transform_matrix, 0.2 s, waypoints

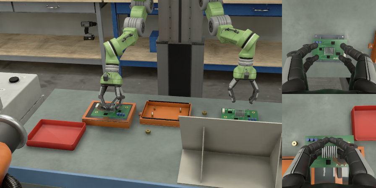R 601 -227 114, 50 1 -87, 1 -100 0, 0, tips 19 -6 146, 18 7 146, -18 27 147, -18 -25 147. L 472 332 119, 24 0 -97, 0 -100 0, 56, tips 19 36 147, 18 -36 147, -18 -36 146, -18 36 147. Base. Camera 1821 212 917, -84 -20 -50, -21 98 -5
right matrix: 0.866 0.006 0.500 0.601 0.003 -1.000 0.006 -0.227 0.500 -0.004 -0.866 0.114; gripper: 0.000; thumb: 0.019 -0.006 0.146; index: 0.018 0.007 0.146; middle: -0.018 0.027 0.147; ring: -0.018 -0.025 0.147
left matrix: 0.971 -0.004 0.239 0.472 -0.003 -1.000 -0.005 0.332 0.239 0.004 -0.971 0.119; gripper: 0.056; thumb: 0.019 0.036 0.147; index: 0.018 -0.036 0.147; middle: -0.018 -0.036 0.146; ring: -0.018 0.036 0.147
base: 0.000 0.000 0.000

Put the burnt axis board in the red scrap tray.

right matrix: 0.864 0.002 0.503 0.624 0.003 -1.000 0.000 -0.276 0.503 0.001 -0.864 0.115; thumb: 0.019 -0.004 0.145; index: 0.018 0.003 0.145; middle: -0.018 0.021 0.146; ring: -0.018 -0.020 0.145
left matrix: 0.971 -0.004 0.238 0.472 -0.003 -1.000 -0.005 0.332 0.238 0.004 -0.971 0.119; index: 0.018 -0.035 0.146; middle: -0.018 -0.035 0.146
